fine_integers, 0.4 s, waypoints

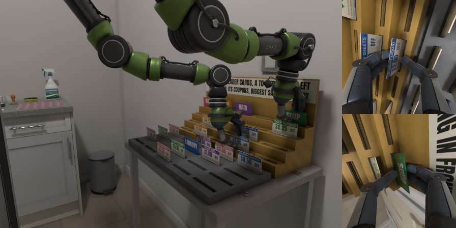R 751 -200 144, 59 14 -80, 81 -10 58, 20, tips 0 -13 146, 12 24 146, -12 24 146. L 615 -92 50, 53 -15 -83, -85 -9 -53, 20, tips 0 12 145, 12 -25 146, -12 -25 146. Base. Camera 23 -637 305, 50 84 -20, 86 -51 -1
75135,-20016,14414,19623,18669,7923,2018,0,-1287,14582,1152,2447,14615,-1152,2436,14642,61506,-9184,5034,-20064,19099,-7389,1997,0,1244,14542,1151,-2467,14646,-1151,-2461,14639,0,0,0

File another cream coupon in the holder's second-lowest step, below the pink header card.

73207,-19215,17594,19627,18670,7926,2001,0,-1302,14604,1151,2432,14622,-1151,2520,14657,59815,-8365,8546,-20063,19099,-7390,1995,0,1182,14569,1152,-2507,14646,-1151,-2423,14642,-16,-7,0
